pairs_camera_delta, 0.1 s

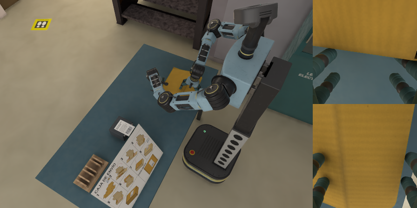R 227 -100 1514, -11 47 88, 90 43 -12, 100, tips 18 -58 131, 19 58 131, -19 58 131, -19 -58 131. L 16 -130 1601, 17 28 95, -41 90 -19, 70, tips 18 43 131, 19 -43 131, -19 -43 131, -19 42 131. Base. Camera 2121, -4 -54 -84

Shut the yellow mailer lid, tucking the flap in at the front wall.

R: position x=-3 y=-1 z=+1 rotation rx=-0.1 ry=+0.2 rz=+0.0 thumb thumb_x=+0 thumb_y=+0 thumb_z=+0 index index_x=+0 index_y=+0 index_z=+0 middle middle_x=+0 middle_y=+1 middle_z=+0 ring ring_x=+0 ring_y=+0 ring_z=+0 | L: position x=+1 y=+0 z=+1 grip=+1 thumb thumb_x=+0 thumb_y=+0 thumb_z=+0 index index_x=+0 index_y=+0 index_z=+0 middle middle_x=+0 middle_y=+0 middle_z=+0 ring ring_x=+0 ring_y=+0 ring_z=+0 | base forward=+0 left=+0 turn_left=+0.0
